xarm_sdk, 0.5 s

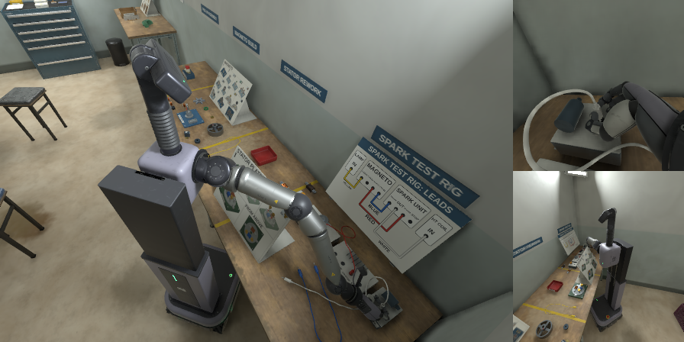R -71 -804 66, 47 -69 -55, -81 -58 3, 3, tips 15 27 90, 15 48 91, 5 38 53, -8 36 47. Base. Camera -432 -428 986, 66 19 -73, 30 -95 3
arm.set_servo_cartesian([-71.3, -804.0, 66.3, 176.6, -56.8, -51.6])
arm.set_gripper_position(32)
arm.move_thumb(14.9, 27.2, 90.2)
arm.move_index(15.4, 47.7, 91.1)
arm.move_middle(5.3, 38.0, 52.8)
arm.move_ring(-8.2, 36.2, 46.7)
base.move(0.0, 0.0, 0.0)

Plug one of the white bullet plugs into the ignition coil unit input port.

arm.set_servo_cartesian([-72.0, -804.0, 56.7, 176.6, -56.7, -51.6])
arm.set_gripper_position(0)
arm.move_thumb(15.4, 37.3, 85.1)
arm.move_index(17.4, 37.7, 85.1)
arm.move_middle(5.3, 37.9, 52.9)
arm.move_ring(-8.2, 35.4, 47.3)
base.move(-0.1, 0.2, 0.0)
